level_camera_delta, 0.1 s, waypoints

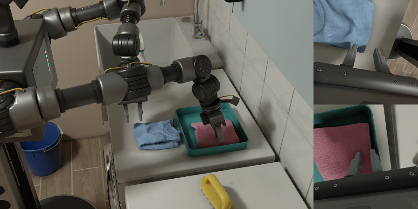R 202 941 1038, 27 96 -12, 18 -17 -97, 22. L -111 928 1136, 4 98 -21, -98 0 -18, 39. Base. Camera 995, -2 61 80, 100 3 0

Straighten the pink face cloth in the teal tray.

R501506496496500499500 L500500500 B500500500
